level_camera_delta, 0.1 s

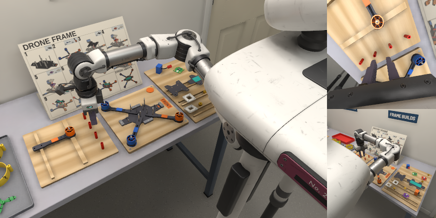R -230 710 671, 1 100 0, -27 0 96, 25. Base. Camera 800, 2 70 71, 100 -2 0

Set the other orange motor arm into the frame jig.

R437501477501486501500
